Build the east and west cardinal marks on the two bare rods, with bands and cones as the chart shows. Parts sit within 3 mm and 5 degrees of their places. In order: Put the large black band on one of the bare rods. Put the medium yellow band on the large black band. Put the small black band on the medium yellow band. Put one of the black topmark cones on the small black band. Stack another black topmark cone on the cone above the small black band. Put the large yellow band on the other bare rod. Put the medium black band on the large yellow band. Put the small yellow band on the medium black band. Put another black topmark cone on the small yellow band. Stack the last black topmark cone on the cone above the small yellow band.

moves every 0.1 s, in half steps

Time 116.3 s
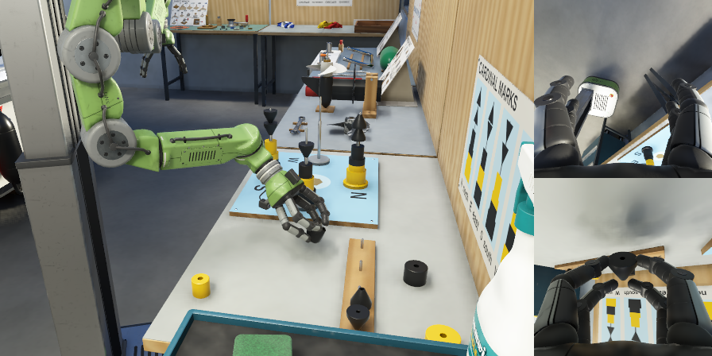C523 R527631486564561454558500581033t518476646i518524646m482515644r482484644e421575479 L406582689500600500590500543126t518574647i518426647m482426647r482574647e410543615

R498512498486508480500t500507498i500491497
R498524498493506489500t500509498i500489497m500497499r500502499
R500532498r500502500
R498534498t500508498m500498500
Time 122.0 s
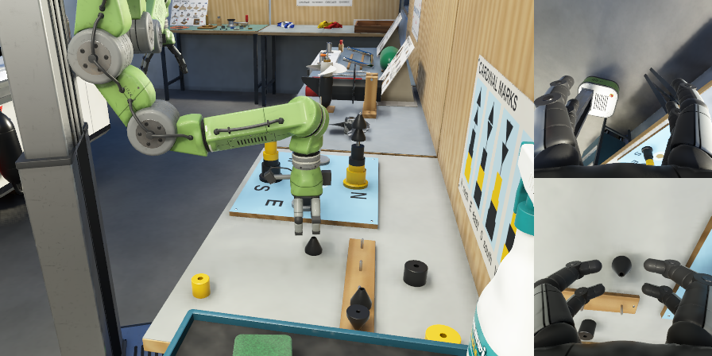C523 R522631487502600500503500600050t518467632i518533632m482533632r482467632e444571485 L406582689500600500590500543126t518574647i518426647m482426647r482574647e410543615

hold
hold
hold
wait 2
R496500498
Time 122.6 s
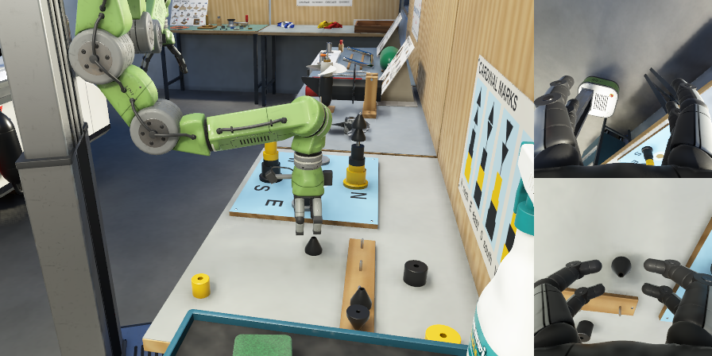C523 R521631488500600500501500600050t518467632i518533632m482533632r482467632e445571485 L406582689500600500590500543126t518574647i518426647m482426647r482574647e410543615

hold
R498500498
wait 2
R513516495i500499500m500499500r500501500
R525534493t500503499i500494499m500494499r500505499
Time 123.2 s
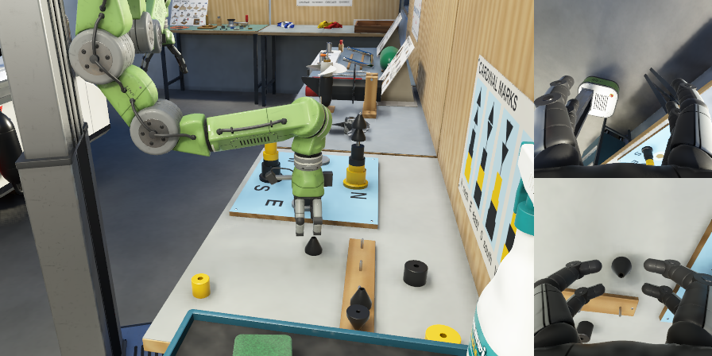C523 R522631487500600500501500600050t518467632i518533632m482533632r482467632e445571485 L406582689500600500590500543126t518574647i518426647m482426647r482574647e410543615

R521550492t500502498i500498499m500498499r500502498
R511558495t500503499i500495498m500495498r500505498
R502552496t500500499i500501499m500501499r500499499
R500538498r500499500
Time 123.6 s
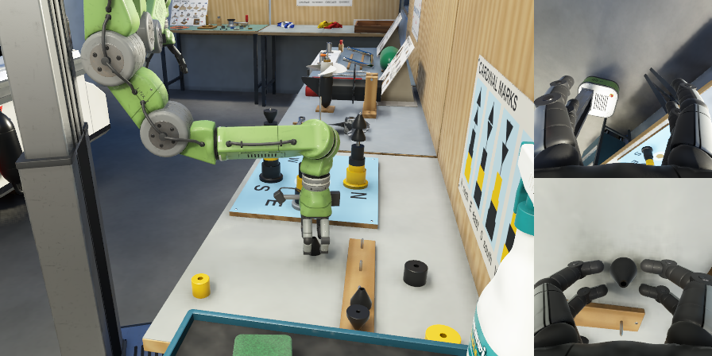C523 R526644486499600500501500600043t518470631i518529630m482529630r482471630e449572485 L406582689500600500590500543126t518574647i518426647m482426647r482574647e410543615

R498520500
hold
hold
hold
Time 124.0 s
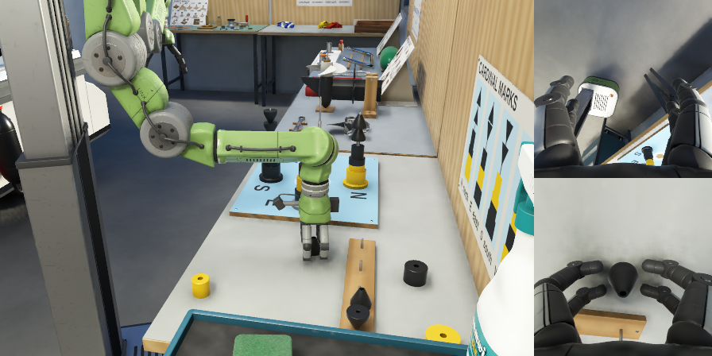C523 R526647487500600500501500600045t518469630i518531630m482531630r482469631e450572485 L406582689500600500590500543126t518574647i518426647m482426647r482574647e410543615

Rt500504500i500497500m500498500r500503500
Rt500510500i500492500m500492500r500508500
Rt500513500i500488500m500488500r500512500
Ri500488500m500488500r500512500
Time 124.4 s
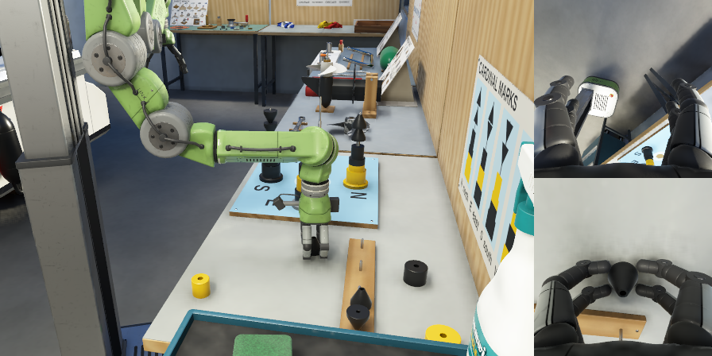C523 R526647487500600500501500600026t518480630i518522630m482522630r482478631e449572485 L406582689500600500590500543126t518574647i518426647m482426647r482574647e410543615

Rt500506500i500490500m500490500r500507500
Rt500504500i500495500m500495500r500505500
Rt500496499i500497498m500496498r500504498
Rt500502495i500487492m500486492r500514492
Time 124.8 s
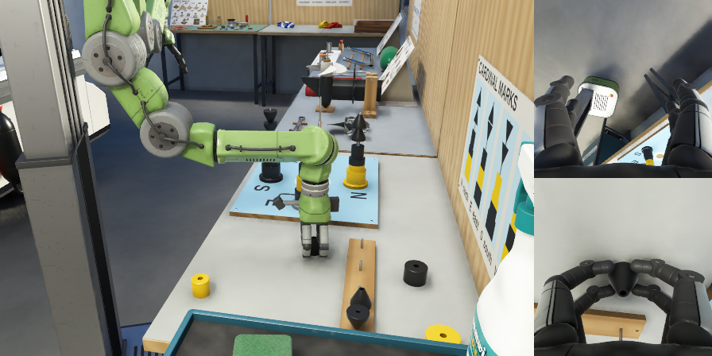C523 R526646487500600500501500600019t518483631i518517631m482518631r482482631e449572485 L406582689500600500590500543126t518574647i518426647m482426647r482574647e410543615

Rt500509492i500478485m500478485r500523485
Rt500512493i500476484m500476484r500526482
R498498498t500509495i500480488m500480488r500523486
R498488498m500480487r500524485
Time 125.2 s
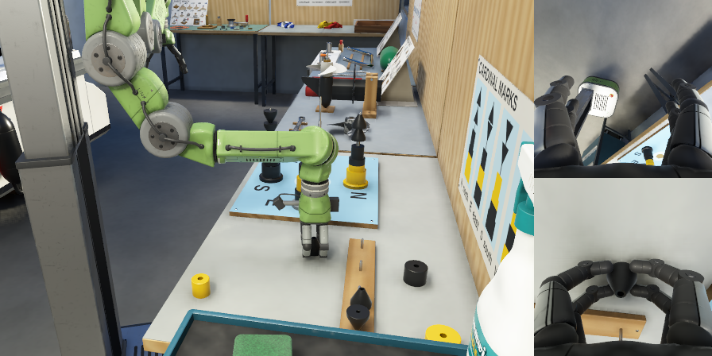C523 R525646487500600500501500600019t519481629i518516630m482516630r482481631e449572485 L406582689500600500590500543126t518574647i518426647m482426647r482574647e410543615

R498474498t500510494i500480487m500480487
R498462498i500479487m500479487r500525484
R498456498
R500448504500498500500t499511493i500478486m500478486r500526482
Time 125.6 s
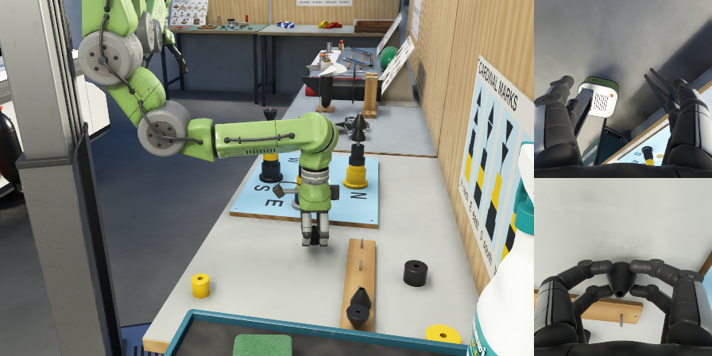C523 R526638487500600500501500600019t519481629i518516630m482516630r482481631e448572485 L406582689500600500590500543126t518574647i518426647m482426647r482574647e410543615

R501446510500496500500
R499466508500496502500
R500486502t500513492i500477485m500478485
hold
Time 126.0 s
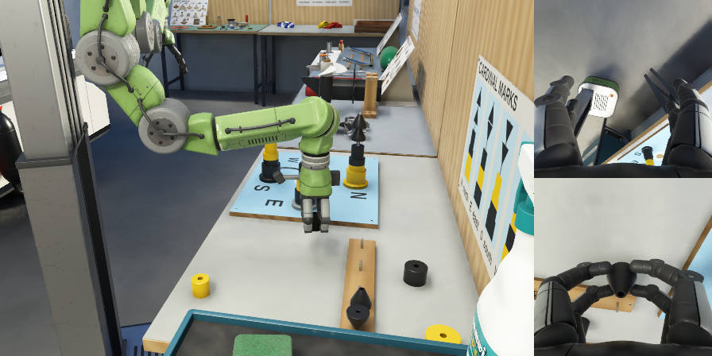C523 R526631488500600500499500600020t518480629i518516629m482516630r482482631e449570485 L406582689500600500590500543126t518574647i518426647m482426647r482574647e410543615

hold
R501474514500496500500
R503446532500492500500
R503430547500488500500
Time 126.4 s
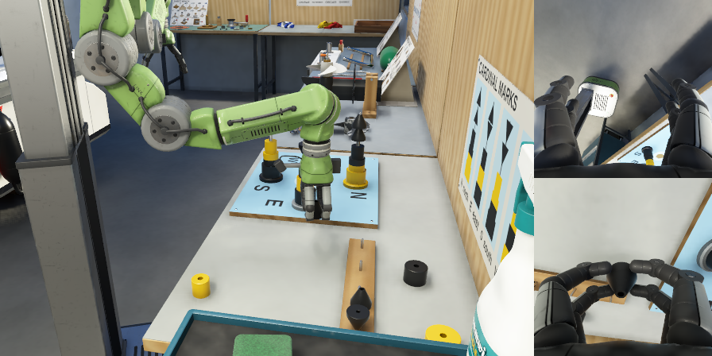C523 R526624493500600499495501600020t518480629i518516629m482516630r482482631e450569486 L406582689500600500590500543126t518574647i518426647m482426647r482574647e410543615

R504424555502486500500
R506418557502486500500
R506418557500486502500
R506418555500486502500
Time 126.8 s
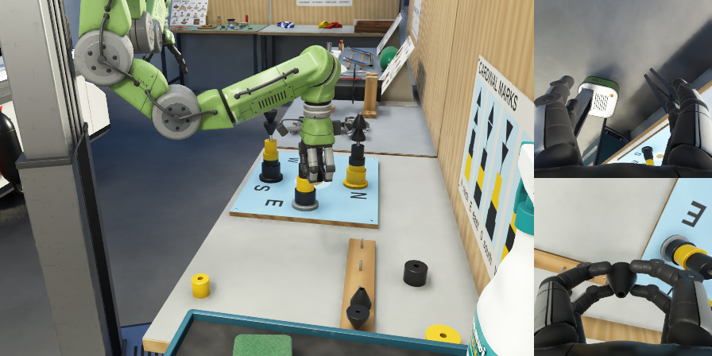C523 R528607506500600499484501599021t518480629i518516630m482516630r482482631e454564489 L406582689500600500590500543126t518574647i518426647m482426647r482574647e410543615

R506418555502486502500
R506416555502486500500
R504418557500486500500
R499426564500486500500
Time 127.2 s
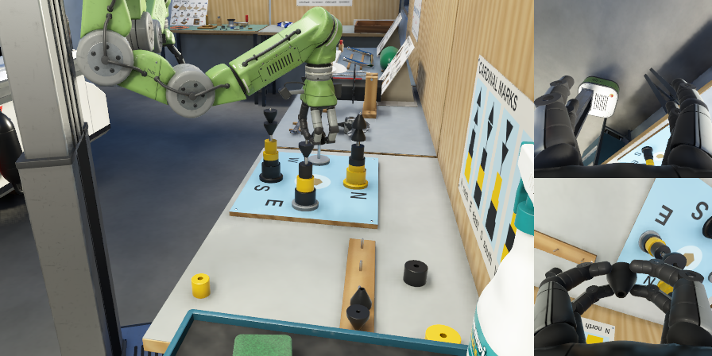C523 R529591517500600500475500597021t517480629i518516630m482516630r482482631e460554494 L406582689500600500590500543126t518574647i518426647m482426647r482574647e410543615

R493438570502484502500
R487464569502482502500
R481488566500482500500
R480510554502486500500
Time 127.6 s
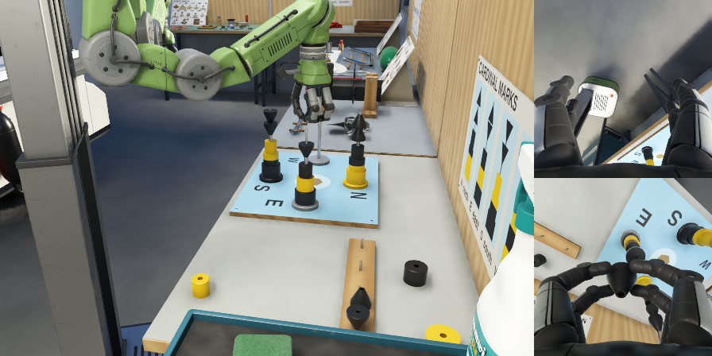C523 R526583534500600499462501592021t517480629i518516630m482516630r482482631e462548500 L406582689500600500590500543126t518574647i518426647m482426647r482574647e410543615

R484520539502490500500
R490516519
hold
hold
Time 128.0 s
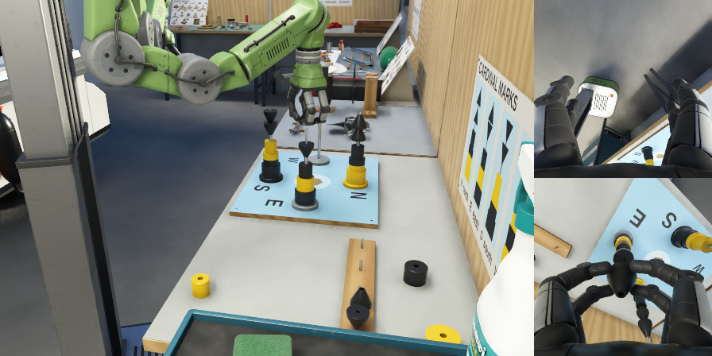C523 R524586538500600500459500591021t517480629i518516630m482516630r482482631e462550502 L406582689500600500590500543126t518574647i518426647m482426647r482574647e410543615

R498498498
hold
Ri499477486m499477484
R498502500500500496500
R496506500501500492500
